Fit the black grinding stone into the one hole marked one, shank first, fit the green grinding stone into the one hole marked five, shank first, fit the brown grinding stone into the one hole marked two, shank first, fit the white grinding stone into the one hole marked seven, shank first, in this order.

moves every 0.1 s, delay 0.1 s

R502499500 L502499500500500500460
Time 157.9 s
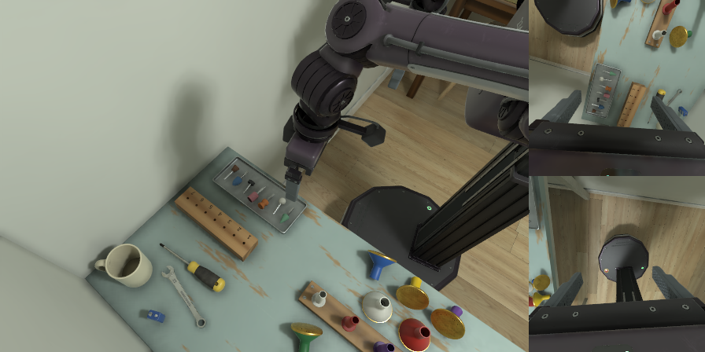C558 R585634406500600500545500589110e629538466 L525630332500600500455500411110e589545294

L501498504501502501460
R501500501 L501495510503506501460
R501500501 L500491519505512503500
L500486528509518505500
L501481533512522506460
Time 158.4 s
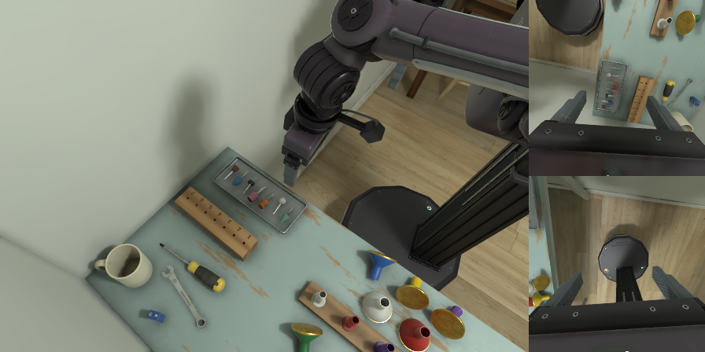C558 R585634406500600500545500589110e629538465 L524628338497600506443504418087e590545293

L503478534514523508460
L504475531516522509460
L506473528517521510500
L508472526518519510500
L510471524519518510500
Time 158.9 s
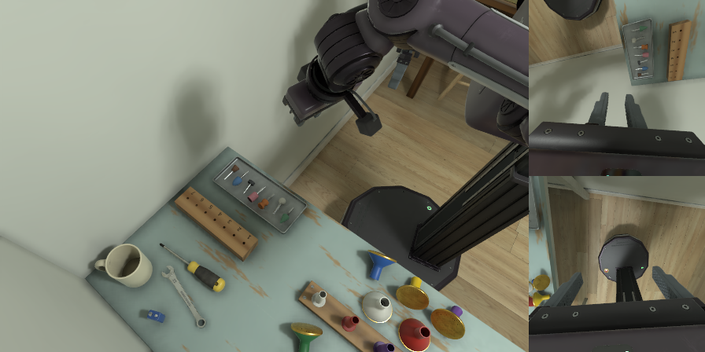C558 R585634406500600500545500589110e629538465 L525615355490592538413510451026e595552284

L512472522520517511500e506537476
L513474522521517511500e503541478
L514476524520517511500
L515479525519518511500
L516482527518519512500
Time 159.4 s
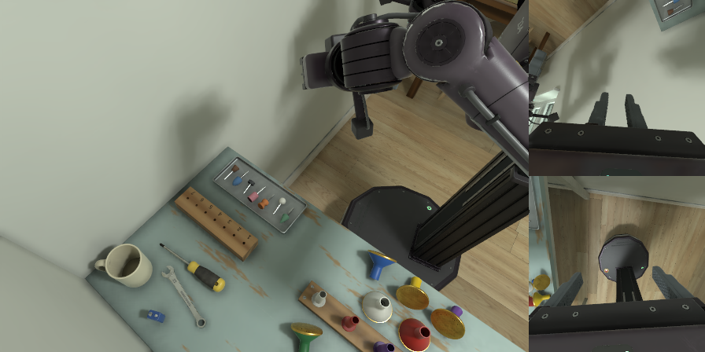C558 R585633406500600500545500589110e629538466 L531600368491568572401502486026e597573272

L517484530517519512500
L518487532516519513500
L518490533514520514500
L518492534513521515500
L518495536512521516500
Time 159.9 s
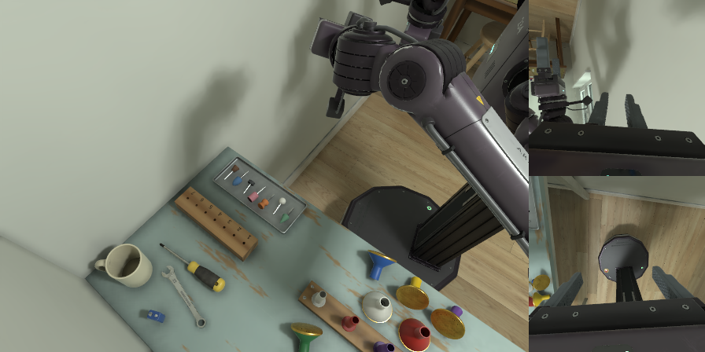C558 R586634406500600500545500589110e629538466 L540593385509544590405475522026e592586270

L518499537510520517500
L519502536509519518500
L520505536508519519500
L520508536507519520500
L519513535506519521500
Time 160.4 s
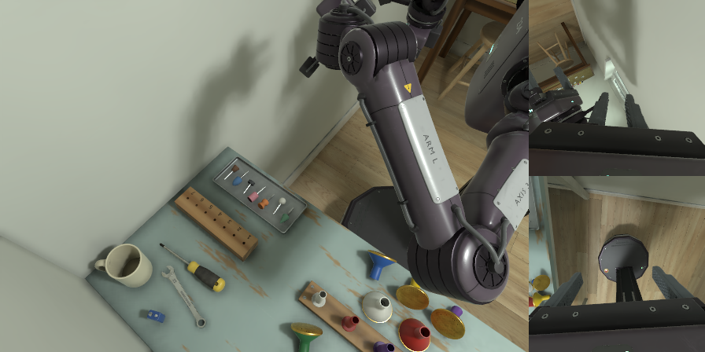C558 R585634406500600500545500589110e629538465 L550595406531534589434441546026e569604283

L517517533505518522500
L516521530505517522500
L514525527504517523500
L511528524503516523500
L509531522502516523500
